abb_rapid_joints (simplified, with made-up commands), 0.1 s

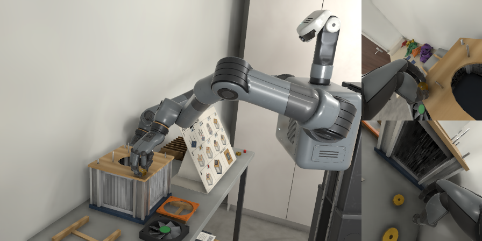R joints 65 56 -82 62 123 -43 -66, 670 -308 46, 8 -11 -99, 42 90 -7, 43, tips 17 17 124, 26 77 125, 6 77 124, -13 40 67. L joints 109 29 -113 95 83 -79 137, 608 28 194, 0 0 -100, -62 -78 0, 20, tips 17 -27 123, 25 -63 124, 6 -65 125, -13 -40 62. Torso joints 746. Base. Camera 501 1084 697, -1 -96 -29, -100 0 6
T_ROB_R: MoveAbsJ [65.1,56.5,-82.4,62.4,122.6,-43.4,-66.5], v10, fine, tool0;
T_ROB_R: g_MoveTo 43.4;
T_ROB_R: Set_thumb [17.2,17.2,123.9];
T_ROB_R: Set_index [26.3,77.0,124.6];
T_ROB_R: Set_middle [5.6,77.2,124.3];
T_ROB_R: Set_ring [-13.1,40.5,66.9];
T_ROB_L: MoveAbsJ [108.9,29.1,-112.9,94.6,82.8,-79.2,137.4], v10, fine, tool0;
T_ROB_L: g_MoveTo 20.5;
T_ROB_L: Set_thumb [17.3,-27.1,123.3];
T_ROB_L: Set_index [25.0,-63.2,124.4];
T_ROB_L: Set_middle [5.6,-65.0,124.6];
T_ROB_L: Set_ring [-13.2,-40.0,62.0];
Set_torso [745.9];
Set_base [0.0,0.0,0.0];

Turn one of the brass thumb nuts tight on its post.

T_ROB_R: MoveAbsJ [65.0,56.3,-82.4,62.3,122.5,-43.2,-66.4], v10, fine, tool0;
T_ROB_R: g_MoveTo 43.7;
T_ROB_R: Set_thumb [17.3,16.9,123.9];
T_ROB_R: Set_index [26.5,76.9,125.1];
T_ROB_R: Set_middle [5.6,76.7,124.5];
T_ROB_R: Set_ring [-13.2,40.6,66.7];
T_ROB_L: MoveAbsJ [109.7,38.2,-117.0,105.5,67.2,-64.0,122.6], v500, fine, tool0;
T_ROB_L: g_MoveTo 5.5;
T_ROB_L: Set_thumb [17.2,-38.5,120.4];
T_ROB_L: Set_index [25.1,-58.4,123.0];
T_ROB_L: Set_middle [5.6,-59.4,122.7];
T_ROB_L: Set_ring [-13.2,-40.0,59.1];
Set_torso [747.6];
Set_base [0.1,0.0,0.0];
